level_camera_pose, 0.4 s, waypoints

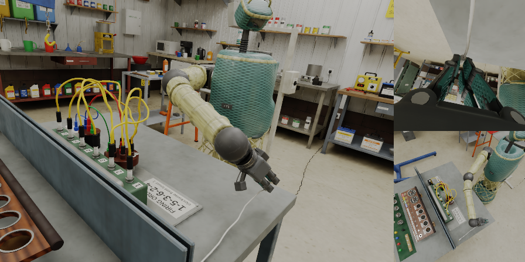R 266 387 673, 66 65 38, -50 1 86, 10. Base. Camera 467, 4 34 94, 99 -11 0
R566597418566565538450501586010 B500500500

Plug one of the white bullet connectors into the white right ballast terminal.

R549594449555573540440501580000
